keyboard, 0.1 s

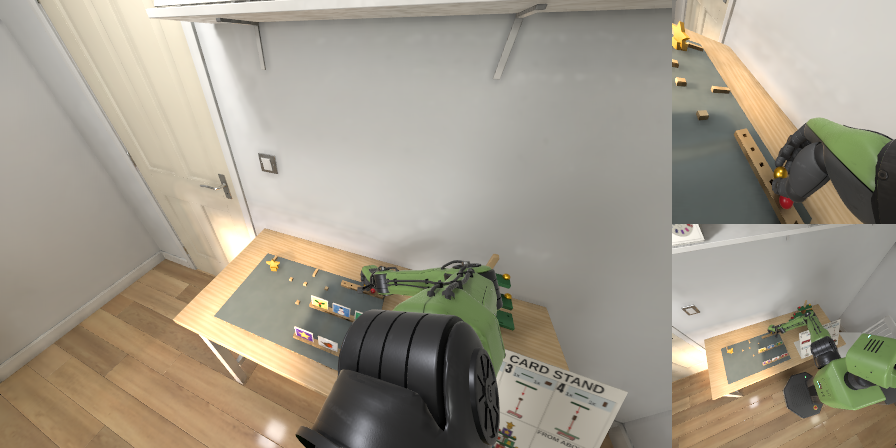R 125 775 563, -2 99 10, -16 -11 98, 14, tips 15 31 124, 23 60 125, 6 60 126, -10 43 55. Base. Head -60 39. Camera 829, 0 63 78, 100 0 0

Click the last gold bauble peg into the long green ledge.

> r3 x14
